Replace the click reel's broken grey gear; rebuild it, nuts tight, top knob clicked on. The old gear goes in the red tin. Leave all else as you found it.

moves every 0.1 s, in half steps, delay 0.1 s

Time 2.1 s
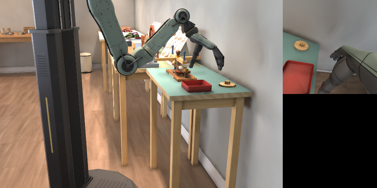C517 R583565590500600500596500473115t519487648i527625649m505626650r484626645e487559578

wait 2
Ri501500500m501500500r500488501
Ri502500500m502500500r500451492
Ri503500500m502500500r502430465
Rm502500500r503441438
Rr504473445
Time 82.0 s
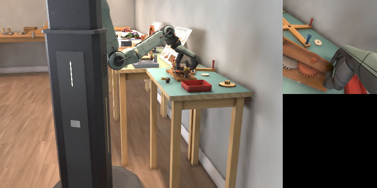C517 R571586661500600500600500503017t522531629i523582630m508553590r487549579e470561620

Ri501495500
Ri501495500
Rt500496499i501495500
Rt500498499i499500500
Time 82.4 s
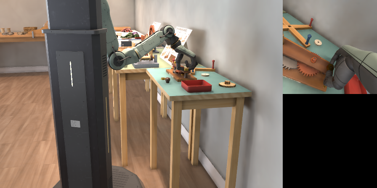C517 R571586661500600500600500503012t522533629i524577631m508553590r487549579e470561620

Rt500504498i500497498m500500498r500500499
Rt501509498i501493497m500499496r500500496
Rt501510497i502491496
Rm500500496r500500496
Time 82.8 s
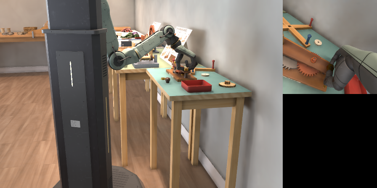C517 R571586661500600500600500503010t522534628i524576630m508552587r487549577e470561620

Rt501510497i502490496m500500496r500500497
Rm500500496r500500497
Ri501489496m500500496r500501497
Rt501510496m500500496r500501497
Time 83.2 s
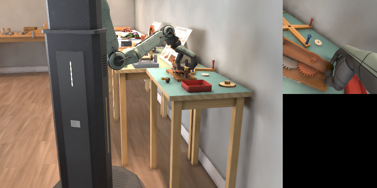C517 R571586661500600500600500503009t522535628i524576630m508552582r487549573e470561620

R500498500
R500496500m500500497r500501497
R501492502
R501486502m500501498r500501498
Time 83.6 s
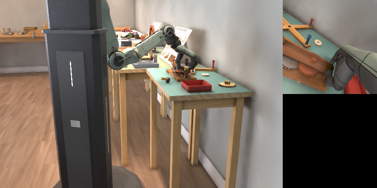C517 R571586661500600500600500503009t522535628i524576631m508552578r487550569e470561620

R500484500
R500484500
R497484503m500501499r499501499
R491480511
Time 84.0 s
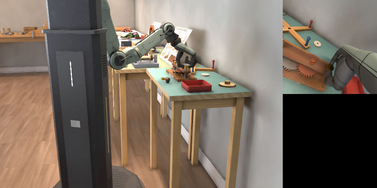C517 R571583661500600500600500503010t522536628i524576631m508553577r487551568e471561620

R476482526
R458492543
R447502555
R444504560
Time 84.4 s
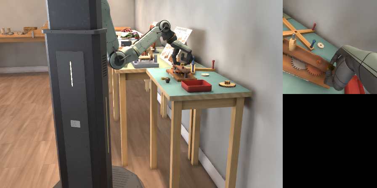C517 R563580670500600500600500503010t522536628i524576631m508554576r486552567e468561622

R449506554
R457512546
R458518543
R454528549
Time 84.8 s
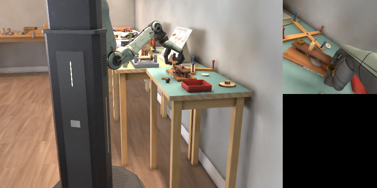C517 R554582680500600500600500503010t522536628i524576631m508554576r486552567e465562623

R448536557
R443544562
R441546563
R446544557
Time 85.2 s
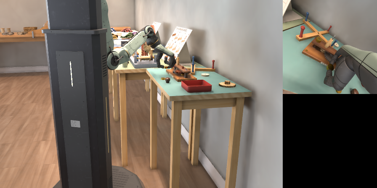C517 R540592694500600500600500503010t522536628i524576631m508554576r486552567e460563625

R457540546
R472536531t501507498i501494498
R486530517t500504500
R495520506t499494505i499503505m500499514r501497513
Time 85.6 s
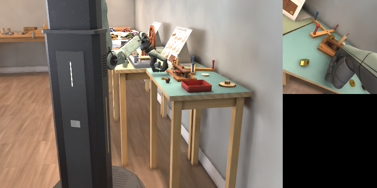C517 R534599701500600500600500503000t523546624i526564626m508554576r486552567e458563626

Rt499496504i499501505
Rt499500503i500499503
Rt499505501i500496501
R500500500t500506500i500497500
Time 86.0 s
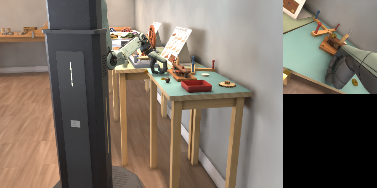C517 R533601702500600500600500503000t522545629i525564631m508553589r487549580e458563625

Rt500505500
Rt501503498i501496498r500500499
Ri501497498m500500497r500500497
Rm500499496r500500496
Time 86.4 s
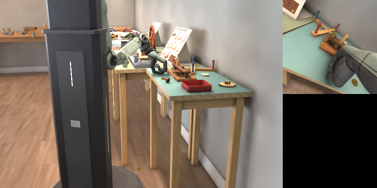C517 R533601702500600500600500503000t522547629i525562631m508553589r487549579e458563625

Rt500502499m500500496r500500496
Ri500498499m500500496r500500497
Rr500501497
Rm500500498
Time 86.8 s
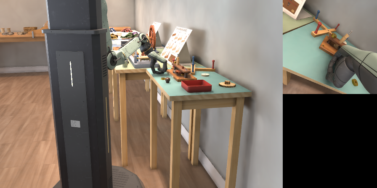C517 R533601702500600500600500503000t522547628i525562631m508553584r487549575e458563625

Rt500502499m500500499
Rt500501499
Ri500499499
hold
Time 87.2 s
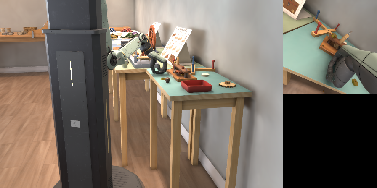C517 R533601702500600500600500503000t522547628i525562631m508553583r487550573e458563625

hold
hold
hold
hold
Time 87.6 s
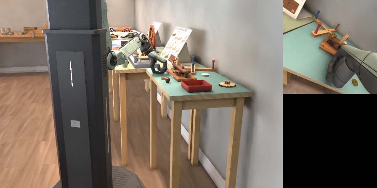C517 R533601702500600500600500503000t522547628i525563630m508553583r487550573e458563625

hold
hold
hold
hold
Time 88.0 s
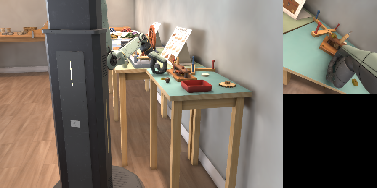C517 R533601702500600500600500503000t522547628i525563630m508553583r487550573e458563625

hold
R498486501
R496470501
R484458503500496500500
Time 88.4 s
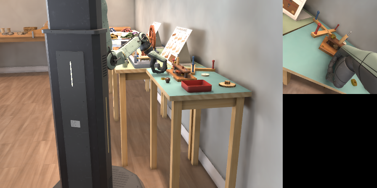C517 R533599702500600501600500503000t522547628i525563630m508553583r487550573e458563626

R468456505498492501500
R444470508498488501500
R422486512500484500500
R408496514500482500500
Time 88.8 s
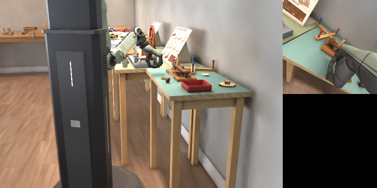C517 R524591703500600500599500511000t522547628i525563630m508553583r487550573e456563625

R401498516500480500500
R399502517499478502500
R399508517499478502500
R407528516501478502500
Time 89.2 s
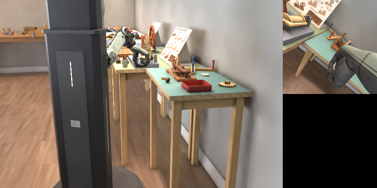C517 R502591707501600500597499526000t522547628i525563630m508553583r487550573e450564618

R419550515501478502500
R439572511501482504500
R457590510501486504500
R471600508501488502500
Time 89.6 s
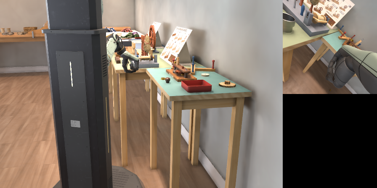C517 R486603710501600500592499540000t522547628i525563630m508553583r487550573e447565611

R479602506501488502500
R485590504501490502500
R488576503502492501500
R490556503
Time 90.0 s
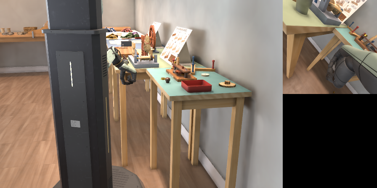C517 R482625711500600499588500548000t522547628i525563630m508553583r487550573e447565608

R494536502502498499500i500498499
R498518501500498500500t500502499
hold
hold
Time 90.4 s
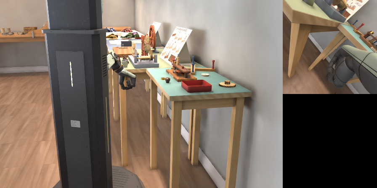C517 R481630712500600500587500549000t522547628i525562630m508553583r487550573e447565608

hold
Rt501501501i500500502
Rt501491511i497513513m500500501
Rt499472520i495537521m500500503r500499502
Rt498453519i495554515r500499504
Rt496456509i498547503m500500506r500499506
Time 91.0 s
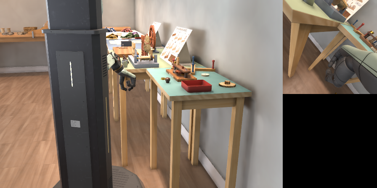C517 R481630712500600500587500549010t522537640i522578645m508553584r487550574e447565608

Rt500472500
Rt499484497
hold
hold
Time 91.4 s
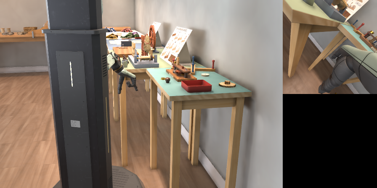C517 R481630712500600500587500549080t520490648i520625649m508553590r487549579e447565608

R500502500
R500506500
R500512500e499514498
R500518500e499524498
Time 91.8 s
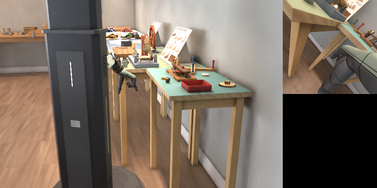C517 R481632712500600500587500549082t519487647i520625648m508553590r487549579e447566608

R500524500e499528498
R500530500e500532500
R500538500e500538500
R500542500e500540500
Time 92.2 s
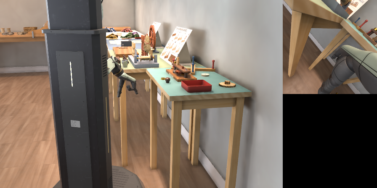C517 R481637712500600500587500549082t519487647i520625648m508553590r487549579e447571608

R500546500e500540500
R500550500e500540500
R500546500e500540500
R500540500e500540500
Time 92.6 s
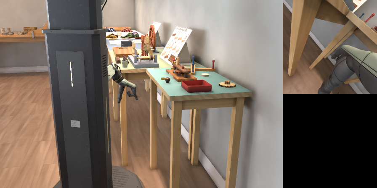C517 R481648712500600500587500549082t519487647i520625648m508553590r487549579e447580608

R500538500e499540498
R500538500e499540498
R500540500e499540498
R500542500e500540500
